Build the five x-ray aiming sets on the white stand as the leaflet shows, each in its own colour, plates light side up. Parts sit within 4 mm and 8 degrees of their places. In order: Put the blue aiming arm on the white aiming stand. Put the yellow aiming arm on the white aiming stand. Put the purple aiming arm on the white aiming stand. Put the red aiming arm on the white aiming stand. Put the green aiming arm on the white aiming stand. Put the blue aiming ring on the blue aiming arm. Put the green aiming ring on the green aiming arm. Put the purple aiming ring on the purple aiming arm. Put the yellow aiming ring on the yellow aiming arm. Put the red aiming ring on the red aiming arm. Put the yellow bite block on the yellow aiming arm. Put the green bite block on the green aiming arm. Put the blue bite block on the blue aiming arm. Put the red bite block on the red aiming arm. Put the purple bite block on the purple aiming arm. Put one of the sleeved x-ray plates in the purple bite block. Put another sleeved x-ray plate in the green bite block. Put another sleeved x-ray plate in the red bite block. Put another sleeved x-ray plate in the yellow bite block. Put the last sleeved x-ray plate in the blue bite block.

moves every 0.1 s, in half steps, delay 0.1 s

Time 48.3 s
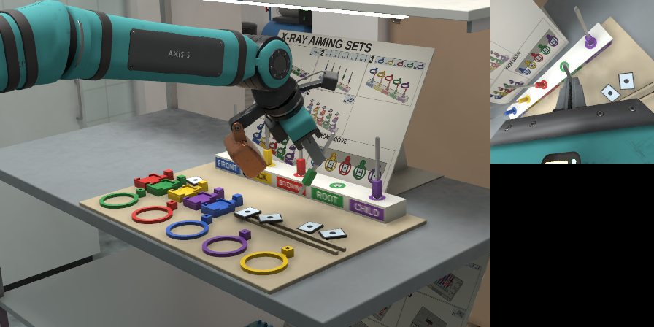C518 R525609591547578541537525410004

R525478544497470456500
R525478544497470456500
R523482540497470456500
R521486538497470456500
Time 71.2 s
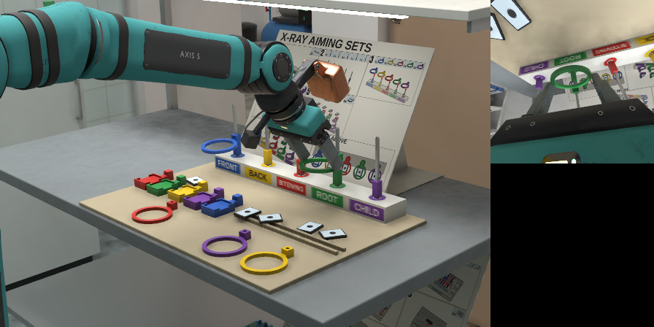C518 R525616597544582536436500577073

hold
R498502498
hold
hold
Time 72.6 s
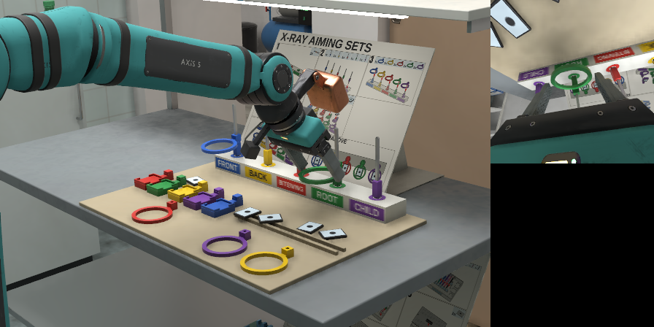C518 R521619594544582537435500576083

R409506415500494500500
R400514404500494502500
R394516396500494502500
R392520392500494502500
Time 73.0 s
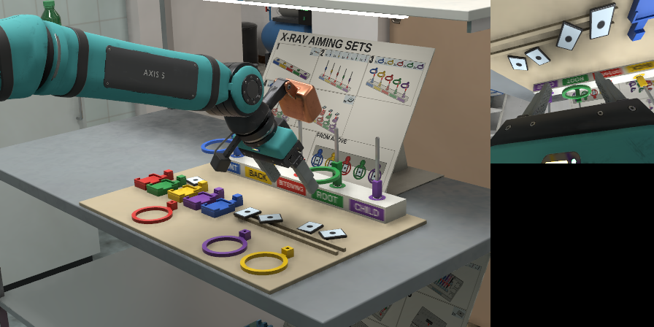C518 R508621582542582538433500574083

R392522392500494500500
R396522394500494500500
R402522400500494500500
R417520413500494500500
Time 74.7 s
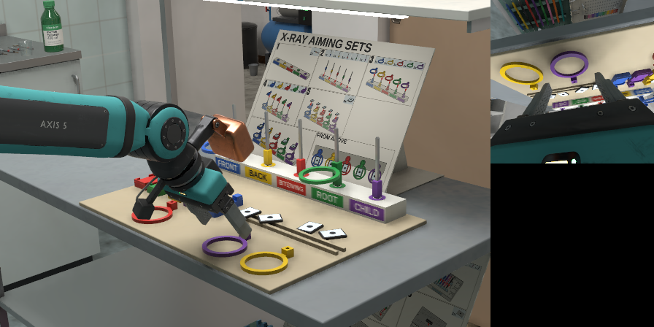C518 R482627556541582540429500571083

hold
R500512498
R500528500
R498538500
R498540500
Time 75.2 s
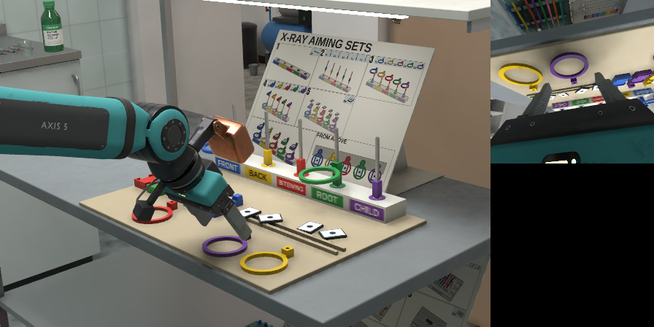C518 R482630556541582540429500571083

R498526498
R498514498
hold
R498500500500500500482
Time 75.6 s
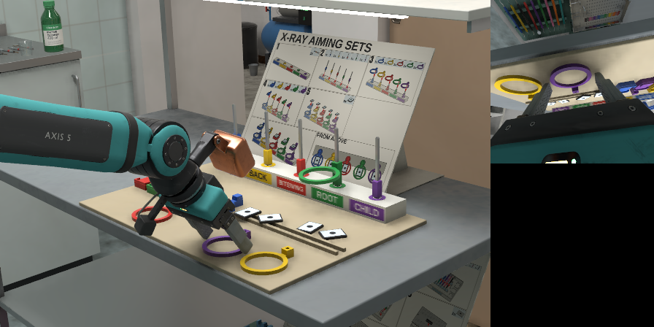C518 R482634556541582540429500571083

hold
hold
hold
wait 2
R498484498
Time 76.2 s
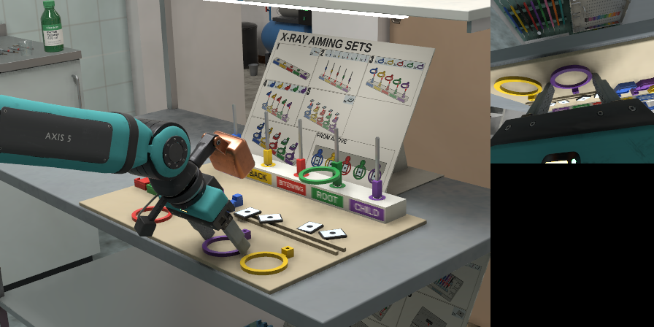C518 R482634556541582540429500571073

R502470500
R520452508
R542444517
R570436529500502500500
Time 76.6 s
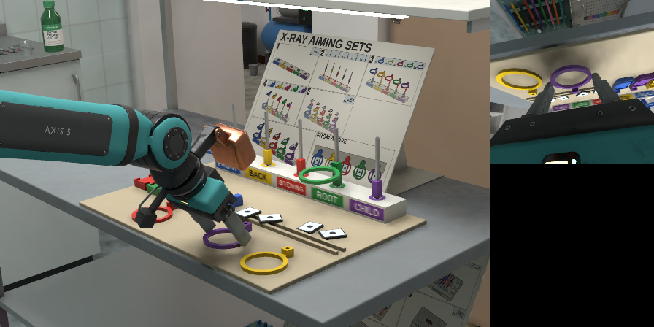C518 R486627558540582540429500571073

R591432537500504500500
R607428542500506498500
R617426546500506498500
R623426548
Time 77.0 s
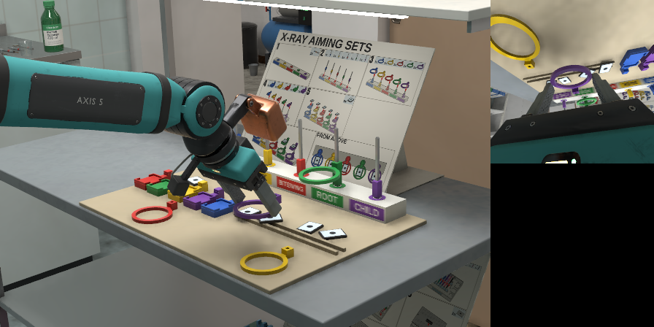C518 R503616564541582539431500573073

R625426548500504498500
R625428546500504498500
R621432546500504498500
R615436542502504500500
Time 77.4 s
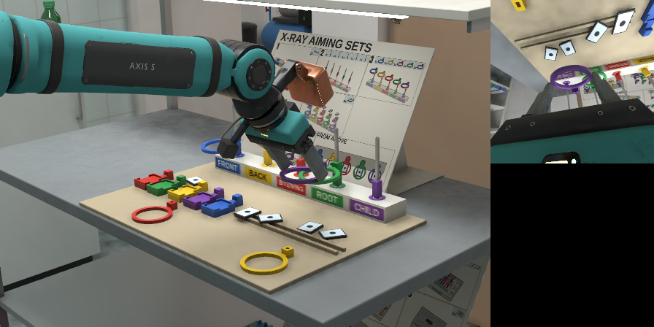C518 R522605572542582538433500574073

R605442538502504500500
R587452531
R568462523
R540476515500502498500
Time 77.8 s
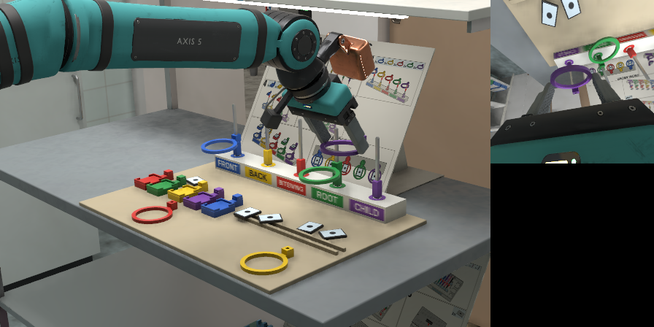C518 R536598577542582538434500575073

R520486506
hold
hold
hold
R506498504
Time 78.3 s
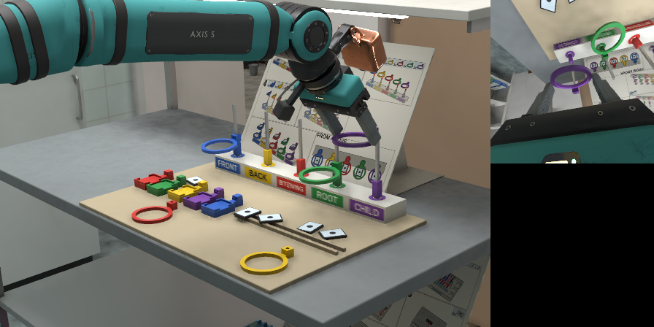C518 R538597577543582538434500575073

R512500510
R514500512
R510502510
R504502504
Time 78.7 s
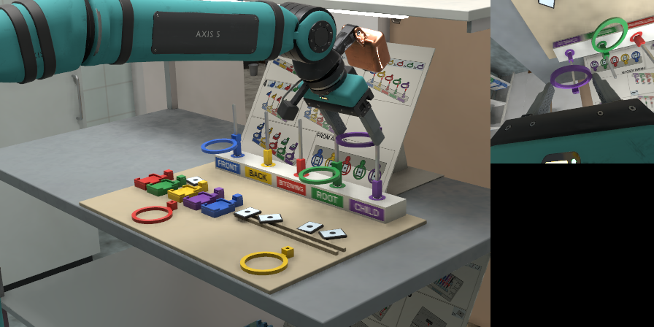C518 R540598579543582537434500575073

R500506500
R500512498
R498518498
R498528498
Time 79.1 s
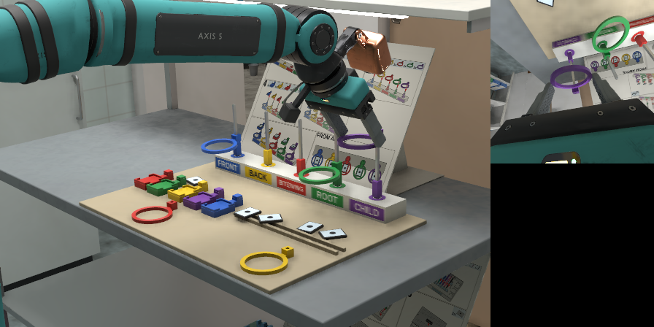C518 R540600579543582537434500575073

R498538498
R498556498
R498568498
R500570498
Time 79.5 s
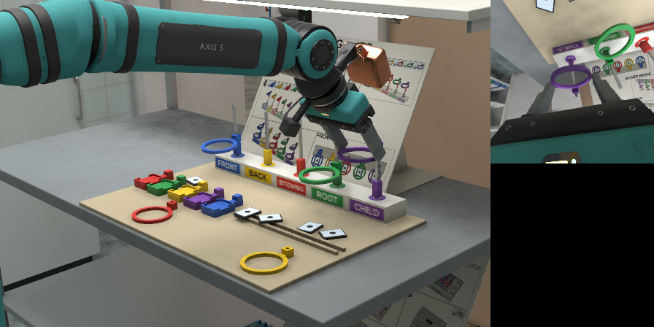C518 R540608579543582538434500575073

R498564498
R500550498
R498540498
hold
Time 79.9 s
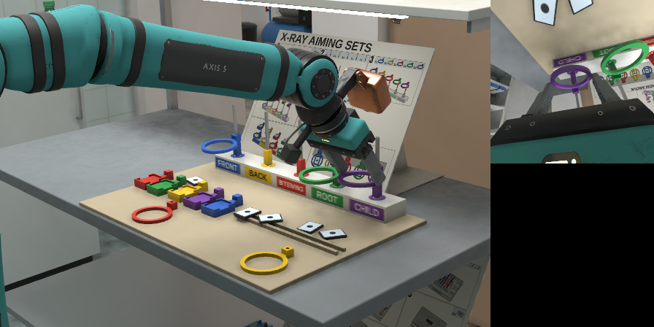C518 R540617579543582538434500575073

R498512498
hold
hold
hold
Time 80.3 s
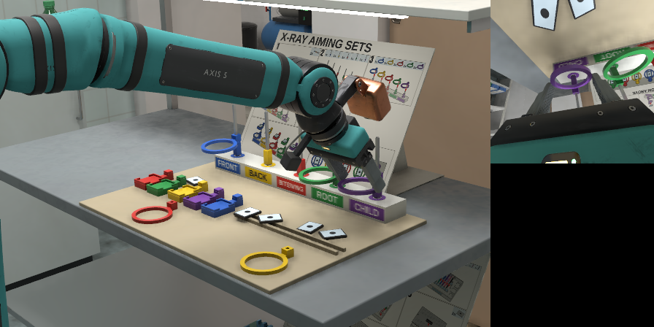C518 R540619579543582538434500576073

R498498498500500502510
hold
hold
hold
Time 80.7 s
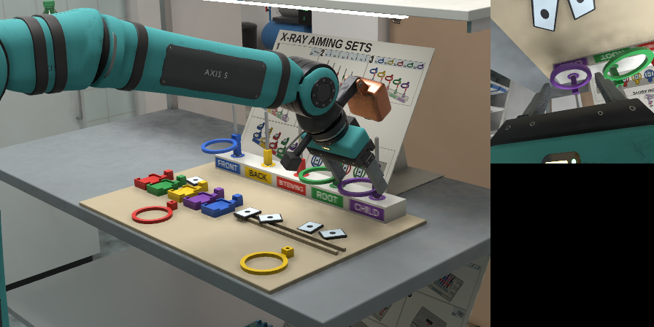C518 R540619579543582538434500575083

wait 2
R480496480
R455496461500502500500
R429498433500504500500
R411504415
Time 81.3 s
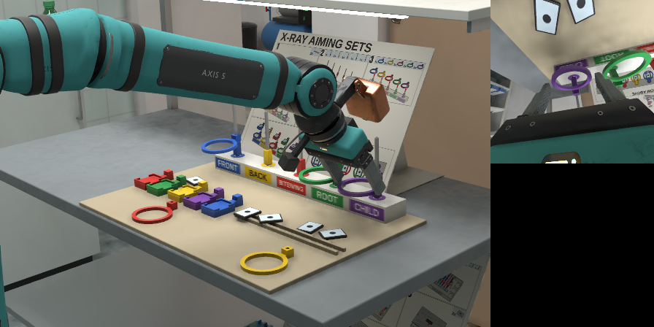C518 R537619576543582537435500576083

R400512402500506500500
R396518396500506500500
R392522392500506500500
R392524392500506500500
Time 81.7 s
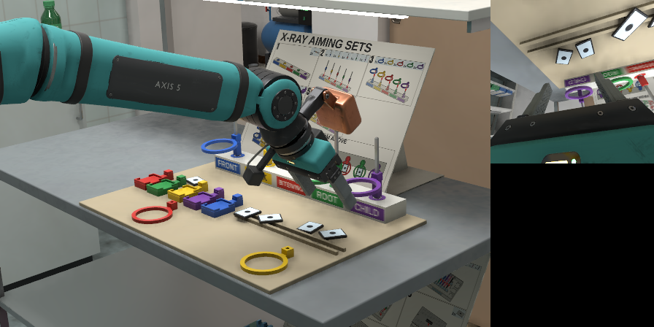C518 R521621561544582536437499578083

R394524394498506500500
R400524400498506500500
R415522415498506500500
R433518433
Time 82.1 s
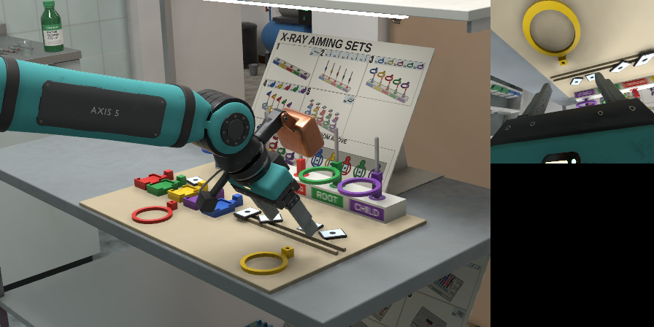C518 R503625544546582535440500580083

R457512457500504500500
hold
hold
hold
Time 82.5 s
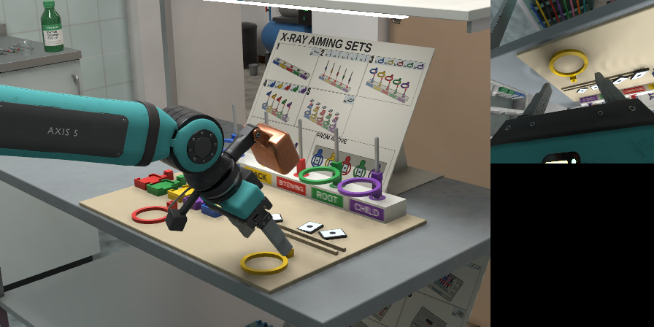C518 R498627538546582534441500581083

hold
R498512500
R498528500
R498538500
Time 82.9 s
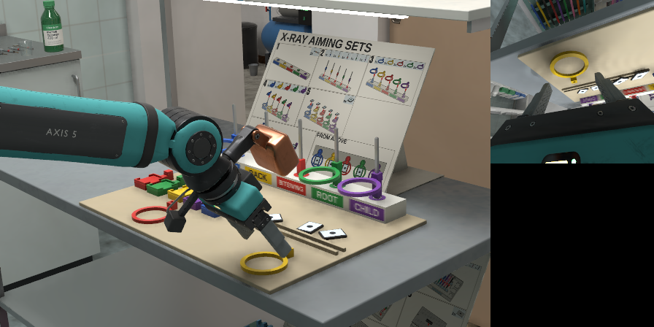C518 R498628538546582534441500581083

R498538498
R498526498
hold
hold
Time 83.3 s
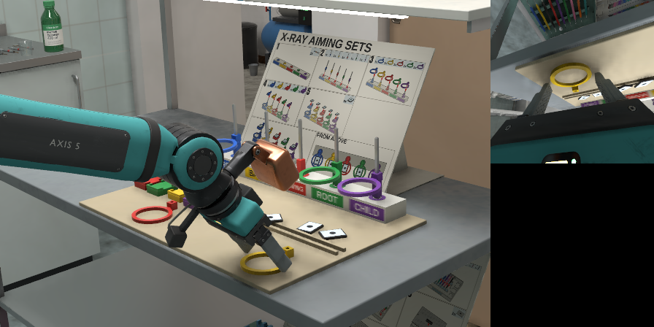C518 R498634538546582534441500581083

R498500500500500500482
hold
hold
hold
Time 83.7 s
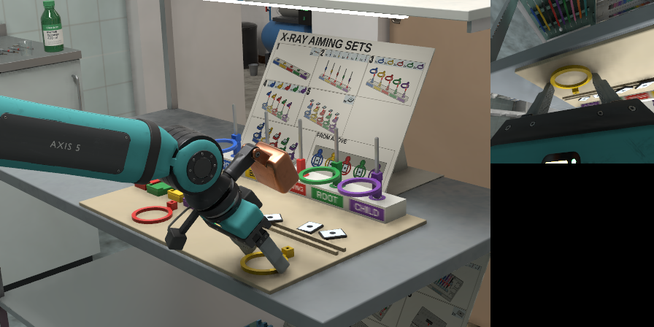C518 R498634538546582534441500581073

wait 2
R498484500500500500490
R498470504
R496454530500498500500
R495446560
R494442596500496500500
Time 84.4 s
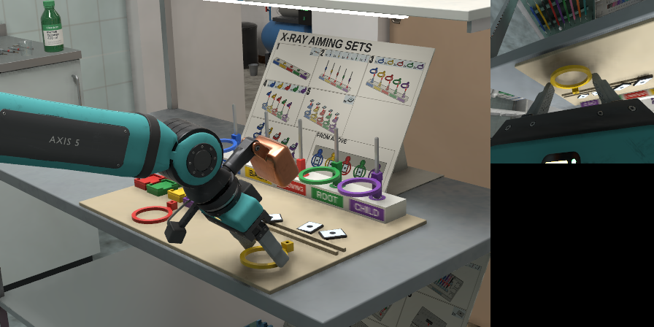C518 R498630540546582534441500581073

R492442622502496502500
R490442636502494502500
R488444644
R486446644502494500500
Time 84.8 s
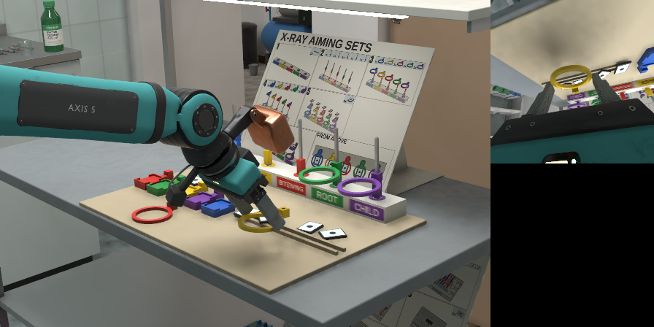C518 R497620561545582535439500579073

R486446646
R484448646502494500500
R486450646
R484452646500494500500
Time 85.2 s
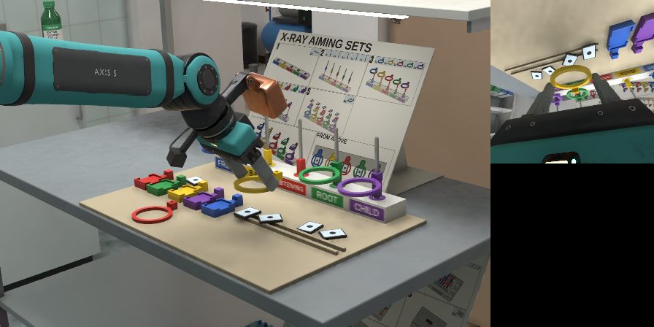C518 R496613582544582536437500578073

R486452646
R484452646
R486452644502496498500
R486452638
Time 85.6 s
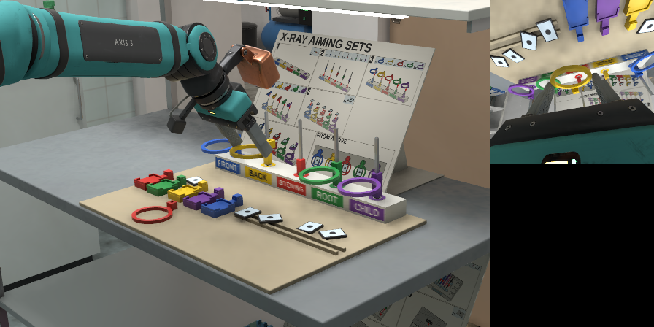C518 R494605605543583536436500577073

R486454630
R488460612
R489470588502498500500
R493480554
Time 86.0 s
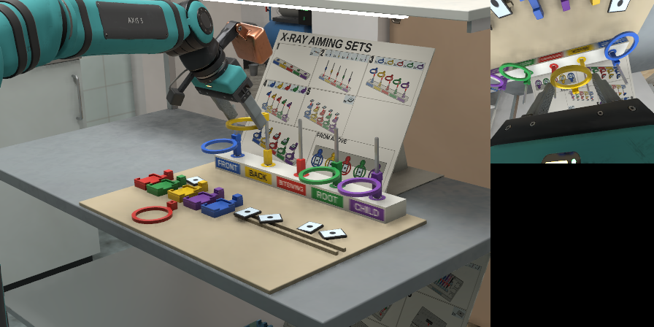C518 R492599625544582537435500576073

R496488526
hold
hold
hold
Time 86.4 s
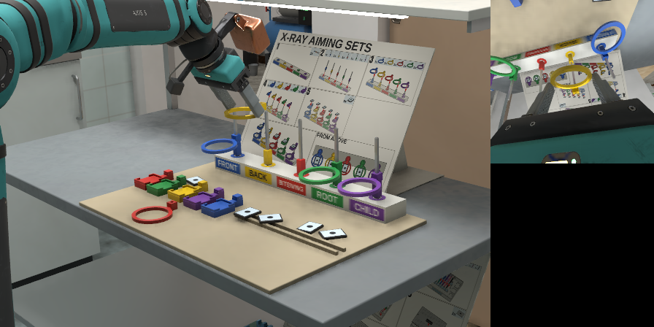C518 R492597631543582538434500575073

R506498504
R512500510
R514500512
R510502508
R504502502
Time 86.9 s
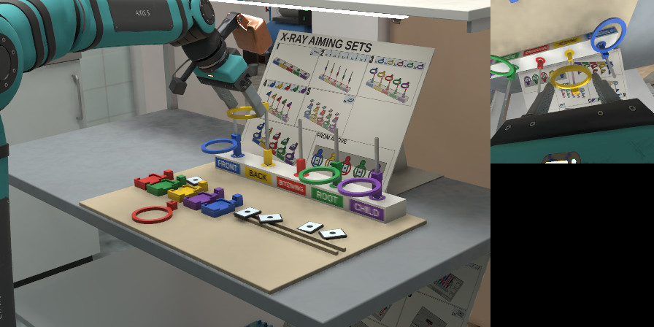C518 R493598632543582538434500575073

R500506498
R500510498
R500518498
R500526498
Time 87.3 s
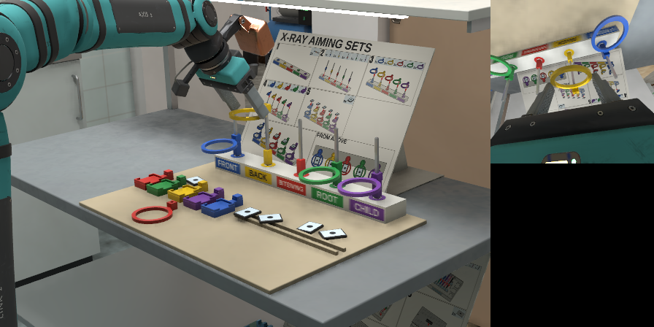C518 R494600633543582538434500575073

R498538496
R498554496
R498568498
R498568498
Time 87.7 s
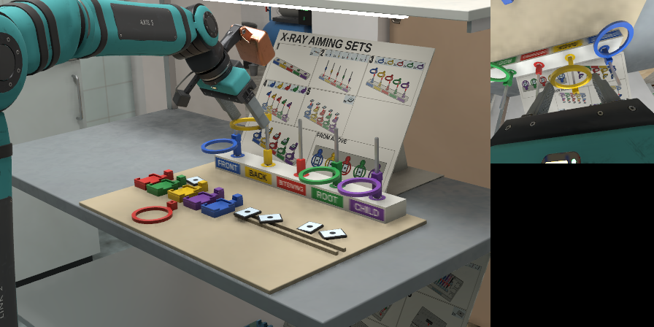C518 R494606632543582538434500575073

R498564498
R498550496
R500538496
R500524498
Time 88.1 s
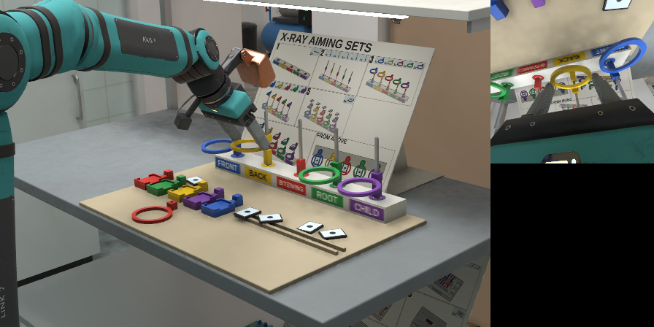C518 R494616633543582538434500575073

R500512498498500500500
hold
R498498498
hold
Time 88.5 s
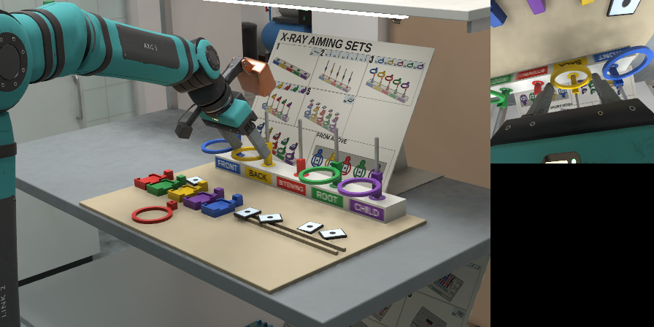C518 R494619632543582537434500575073

hold
R498498498500500500510
hold
hold
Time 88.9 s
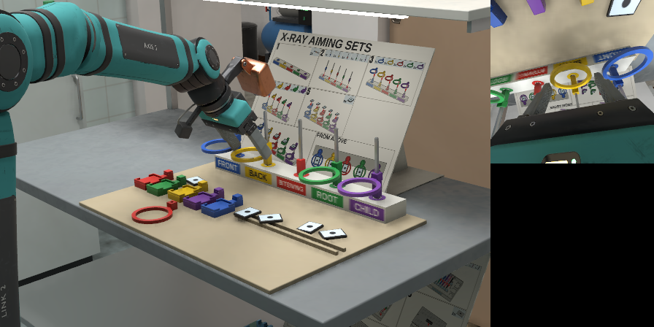C518 R494619633543582537434501575083

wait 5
R500496496
hold
hold
R480494478
R457496459
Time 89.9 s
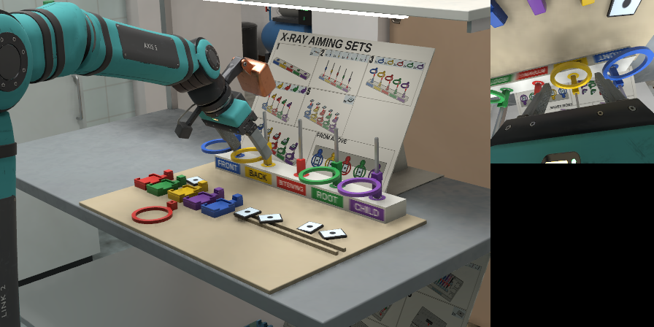C518 R493619631543582537434501575083

R427498433500498500500
R407504415
R394512408500496500500
R386518404500496500503
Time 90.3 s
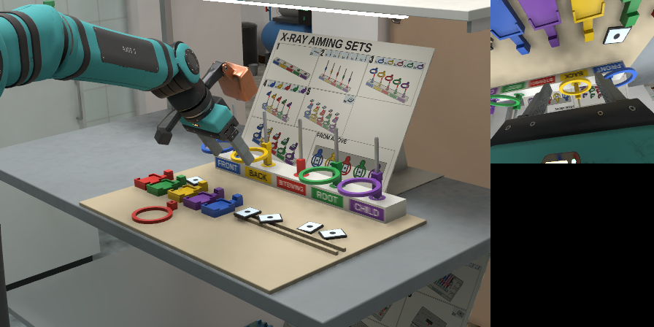C518 R481619621543582538434501575083

R384522402500496500500
R384524402500496500500
R386524404500496502500
R393522410500496502500
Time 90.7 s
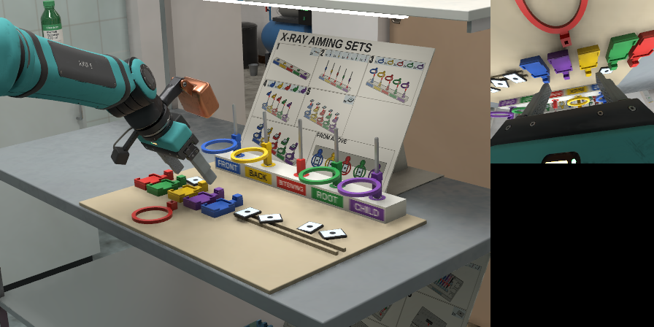C518 R463623606543582539432501573086

R407520421500496502500
R427516437
R453510459
R476504478
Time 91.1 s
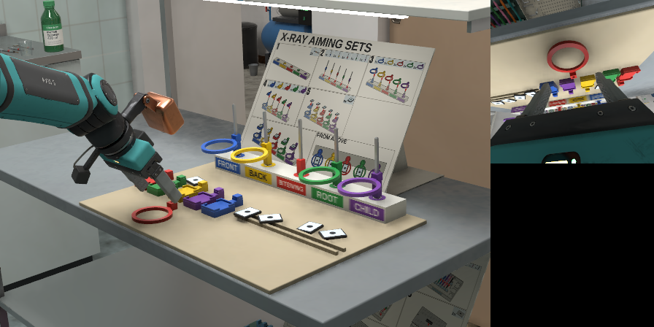C518 R450626596542582540431500572086

hold
hold
hold
R498512498
R498528498
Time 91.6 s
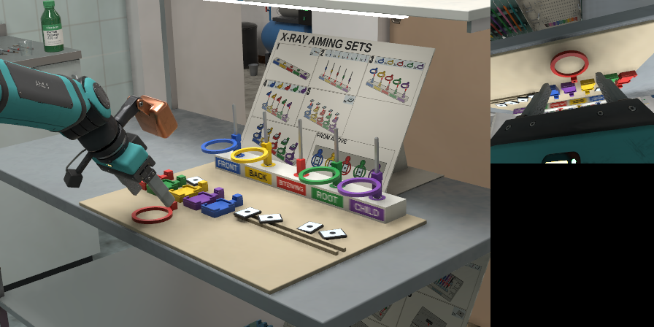C518 R449627595541582540431500572086

R498540498
R498538500
R498526498
hold
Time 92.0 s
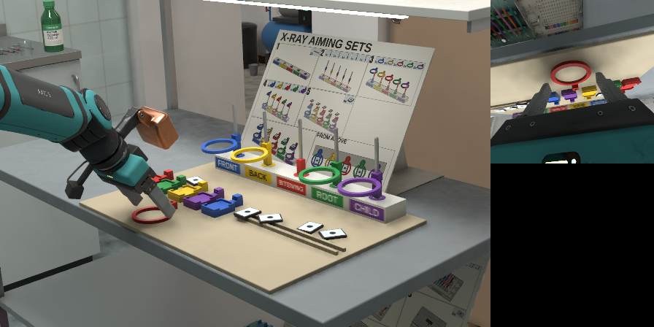C518 R449633595541582540431500572086

R498504498
R500500498500500500479
hold
hold
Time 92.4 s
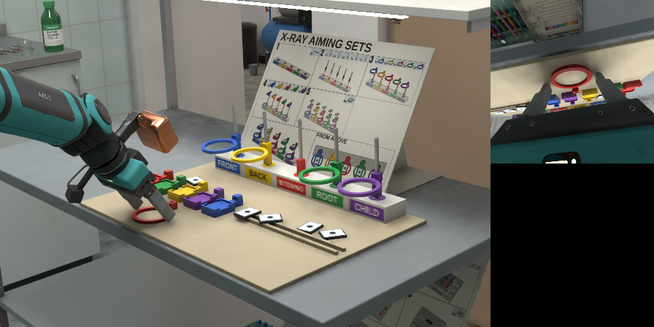C518 R449634595541582540431500572073

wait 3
R498484498500500500490
R502470500
R522452508
R546440517
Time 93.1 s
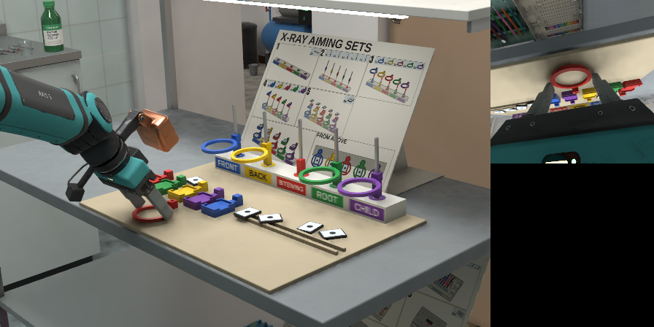C518 R449630595541582539431500572073

R576430525500502498500
R597426532502504498500
R613424536
R623424538502504498500
